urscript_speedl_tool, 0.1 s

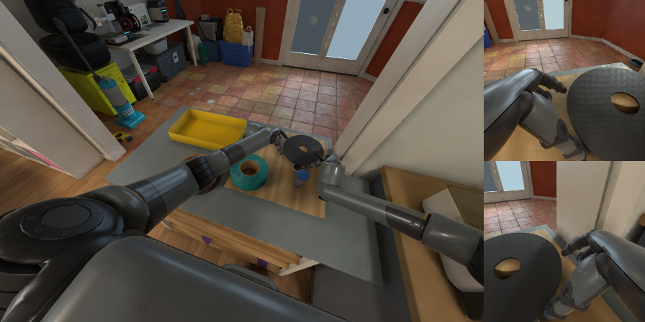R 358 590 464, -17 83 53, 92 -5 38, 59, tips 17 -5 124, 28 97 125, 6 44 75, -13 40 67. L 214 609 601, 58 80 -15, -31 4 -95, 64, tips 17 8 123, 29 -101 125, 6 -44 75, -13 -40 66. Base. Camera 1438, 0 78 63, 100 0 0

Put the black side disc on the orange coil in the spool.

speedl(in_tool([-0.021, -0.003, 0.047, 0.00, 0.07, -0.01]), a=5) # right
rq_move(100) # right
set_thumb([0.000, 0.000, 0.000]) # right
set_index([0.000, 0.000, 0.000]) # right
set_middle([0.000, 0.000, 0.000]) # right
set_ring([0.000, 0.000, 0.000]) # right
speedl(in_tool([0.003, -0.003, 0.001, 0.08, 0.04, 0.04]), a=5) # left
rq_move(84) # left
set_thumb([0.000, 0.000, 0.000]) # left
set_index([0.000, 0.000, 0.000]) # left
set_middle([0.000, 0.000, 0.000]) # left
set_ring([0.000, 0.000, 0.000]) # left
set_base([0.000, 0.000, 0.00])
